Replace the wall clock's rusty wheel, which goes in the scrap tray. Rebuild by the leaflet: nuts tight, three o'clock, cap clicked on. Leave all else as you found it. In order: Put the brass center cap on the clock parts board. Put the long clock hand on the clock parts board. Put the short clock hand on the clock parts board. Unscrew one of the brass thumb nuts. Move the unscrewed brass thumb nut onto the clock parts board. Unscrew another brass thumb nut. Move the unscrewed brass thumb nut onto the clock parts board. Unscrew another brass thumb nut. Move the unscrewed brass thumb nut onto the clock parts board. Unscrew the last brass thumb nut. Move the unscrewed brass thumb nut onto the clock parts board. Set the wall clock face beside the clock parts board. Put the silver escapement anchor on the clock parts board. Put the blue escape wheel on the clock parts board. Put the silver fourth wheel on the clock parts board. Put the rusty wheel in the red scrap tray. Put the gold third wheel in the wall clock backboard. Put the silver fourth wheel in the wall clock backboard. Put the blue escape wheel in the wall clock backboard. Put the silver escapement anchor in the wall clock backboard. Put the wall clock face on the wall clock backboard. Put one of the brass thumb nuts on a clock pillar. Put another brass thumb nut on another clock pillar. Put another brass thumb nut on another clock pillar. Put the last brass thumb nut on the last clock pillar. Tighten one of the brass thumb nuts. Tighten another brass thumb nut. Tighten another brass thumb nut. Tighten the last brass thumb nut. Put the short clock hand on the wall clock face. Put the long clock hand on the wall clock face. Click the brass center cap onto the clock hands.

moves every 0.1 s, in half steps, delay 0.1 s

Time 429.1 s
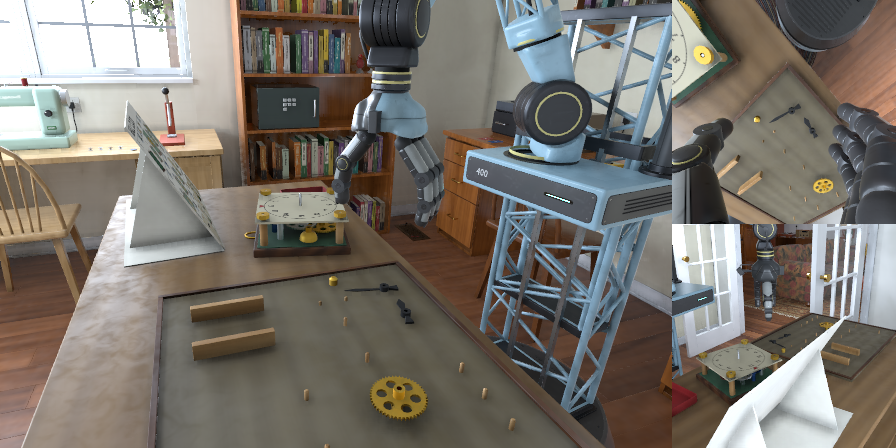C522 R520558421500600500582500443128t500422677i530574678m500574678r470574678e565416493

R481504553502616500500t500506499i500489500m500489500r500489500
R481504551500614500500t500507499i500489500m500489500r500489500
R481502553500612500500t500508499i500489500m500489500r500489500
R481502553500612500500t500509500i500489500m500489500r500489500
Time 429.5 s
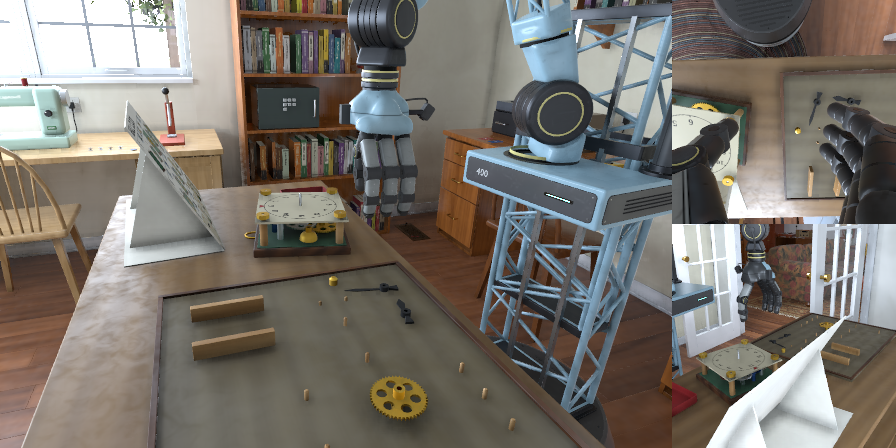C522 R517558432500600499515499401108t500429676i530561678m500561678r470561678e573413490

R483502551502610500500t500509500i500489500m500489500r500488500
R483504549502608498500t500510500i500489500m500488500r500488500e550484503
R483504549500608498500t500510500i500488500m500488500r500488500e546486505
R481504551500608500500t500510500i500488500m500488500r500488500e546486503
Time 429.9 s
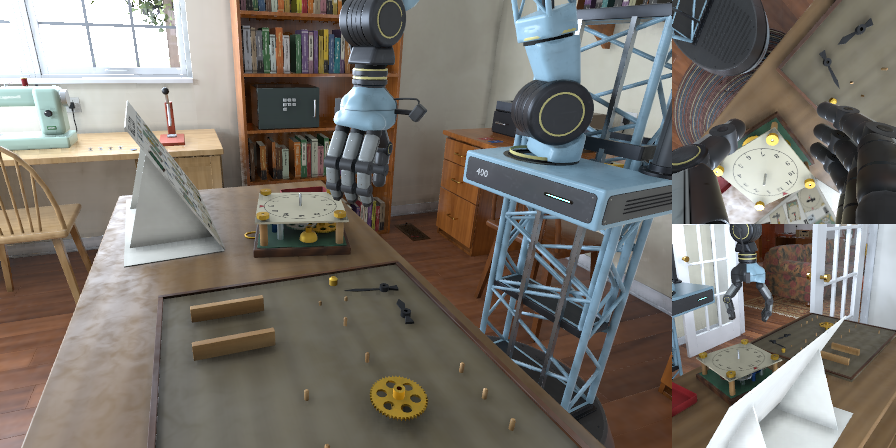C522 R513558444500600500434500425082t500441676i530546678m500546678r470545678e578411490

R481502551502608500500t500510500i500488500m500488500r500488500
R483502549502608500500t500510500i500488500m500488500r500488500
R483502549500608500500t500511500i500494500m500494500r500495500
R483502549500606500500t500511500i500494500m500495500r500495500
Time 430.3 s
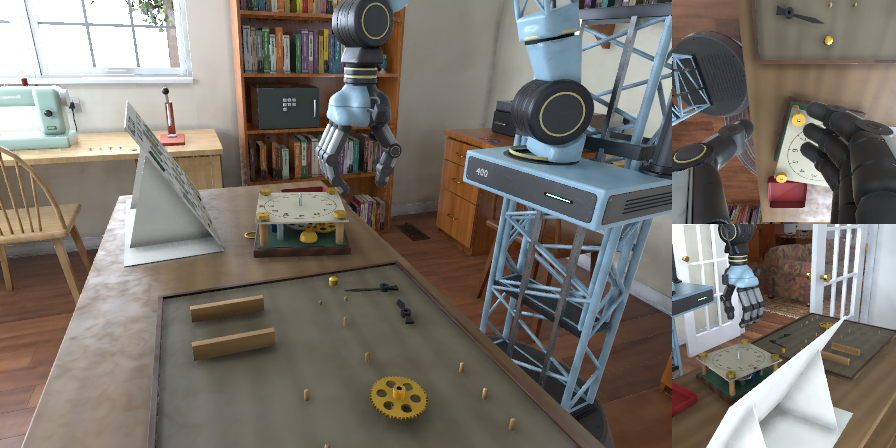C522 R511558453500600500402500482060t500450676i530534678m500534678r470533678e580410490

R483502549502604500500t500512500m500496500r500497500
R483504547502602500500t500512500i500497500
R483504547502602500500t500501500m500499500
R483504549500604500500t500504499i500496499m500497499r500496499
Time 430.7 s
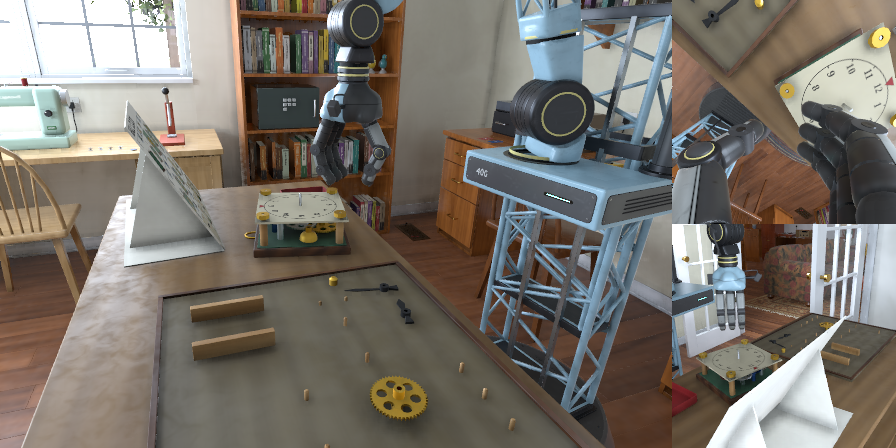C522 R508558463500600500415500552043t500463676i530530678m500529678r470530678e582410489

R481504549500604500500t500503500i500499500m500500499r500499500
R483502547502604500500t500506500
R483502547502604500500t500505500i500501500m500501500
R483502547502604500500t500504499i500498499m500498500r500498499e525492511
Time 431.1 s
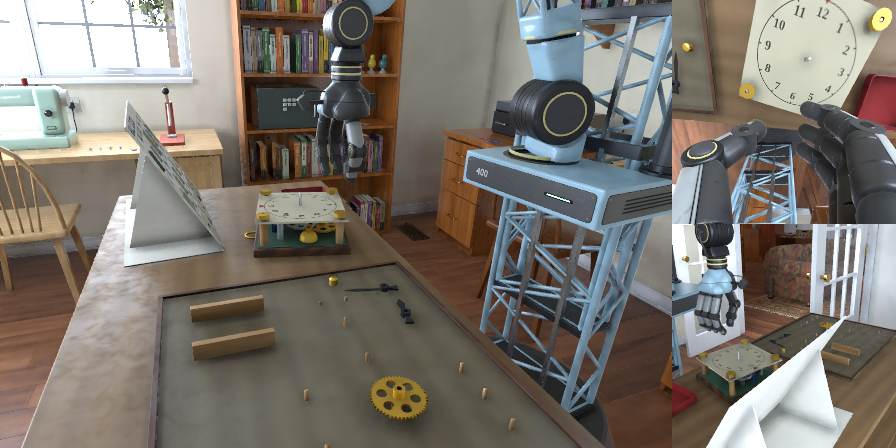C522 R505558473500600500472500596039t500466676i530528678m500529677r470528678e581410490

R483504549500604500500t500502500i500501500m500500501r500501500
R483504549500604500500i500501500r500501500
R483504547502604500500
R483510547502604500500
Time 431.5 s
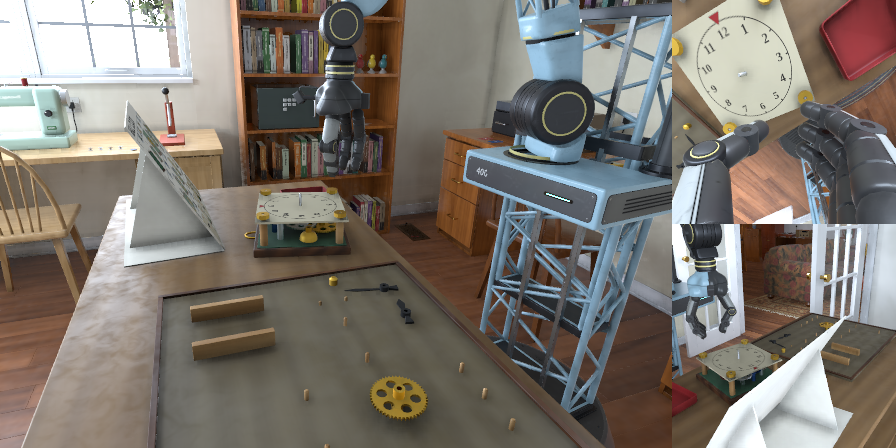C522 R502558483500600499543501590037t500468676i530529678m500529678r470529678e580410491

R483526549502604500500
R486542543500590500500
R489548525500556500500
R495542510
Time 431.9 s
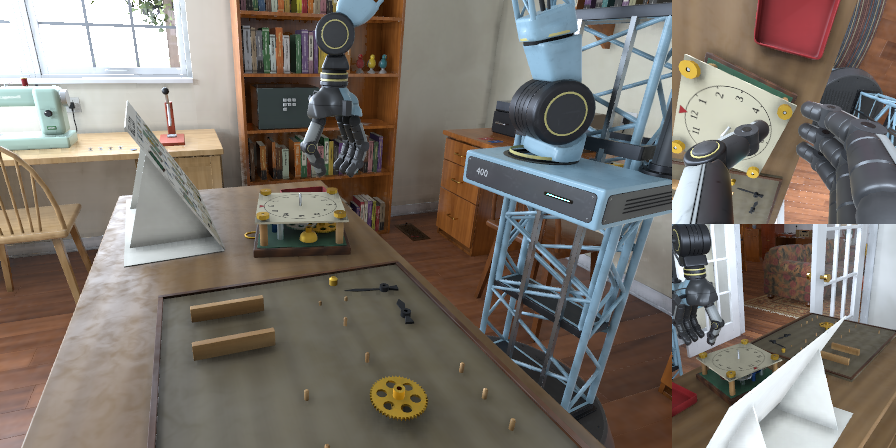C522 R499563492500600499590500544037t500469676i530529678m500529678r470529678e575412491

R498524500
R498510498502500500500
hold
hold
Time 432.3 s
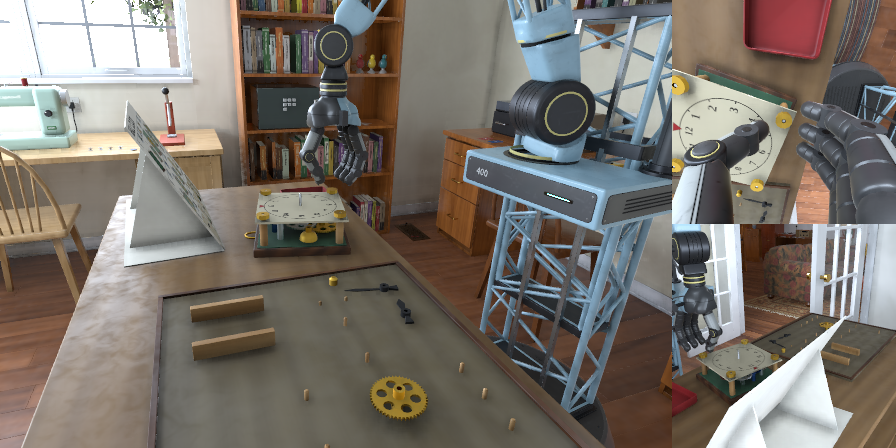C522 R499567492500600500592500540037t500469676i530529678m500529678r470529678e571413490

hold
R500514500
R498528498t500502500i500498500m500497500r500499500
R498536498t500505500i500495500m500494500r500495500
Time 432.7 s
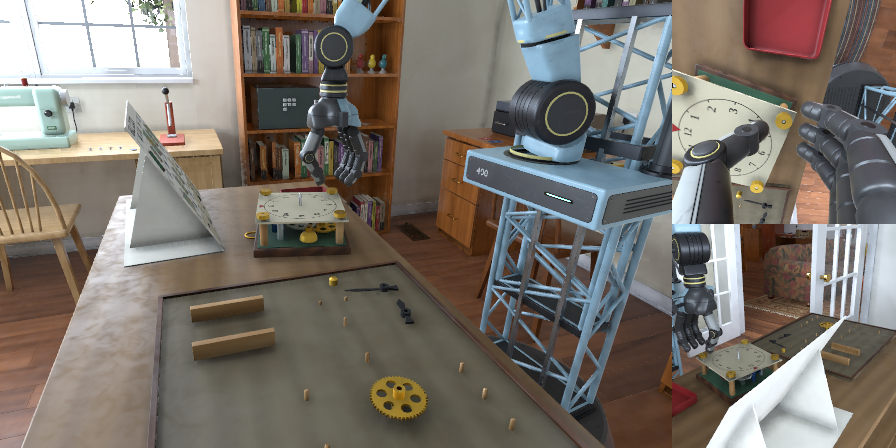C522 R499569492500600500592500540037t500469676i530529678m500529678r470529678e571413490

R498532500t500509500i500492500m500491500r500492500
R500520500500498500500t500511500i500490500m500494500r500489500
R498510500500496500500t500505500i500495500m500494500r500495500
R496504498500492500500t500500499i500495500m500495500r500495500
